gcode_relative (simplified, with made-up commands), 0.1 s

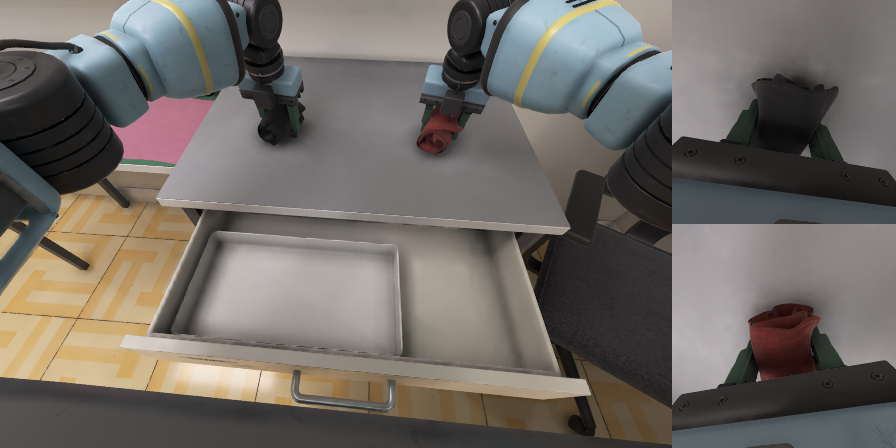R 745 -170 142, 17 -4 -98, -25 -97 -1, 54. L 741 167 140, 16 -3 -99, -16 -99 1, 53. Base. Head 5 55. Camera 231 6 504, 57 5 -82, 9 -100 0

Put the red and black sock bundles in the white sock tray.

T1 G91 G1 X-0.1 Y0.5 Z-0.4 A0.0 B0.0 C0.0 S44.6
T2 G91 G1 X-0.1 Y0.7 Z-0.3 A0.0 B0.0 C0.0 S44.1
